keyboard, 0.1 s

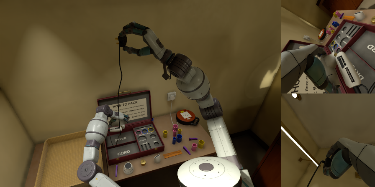R -70 226 717, -94 9 32, -9 -100 1, 41, tips 21 29 153, 29 89 155, 5 92 155. L -224 1044 1081, -15 91 38, -96 -5 -27, 119, tips 22 13 151, 31 -136 149, 7 -135 153. Base. Camera 1249, -2 57 82, 100 3 0

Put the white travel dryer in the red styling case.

R> x15 L> a2 f14 w2 x6
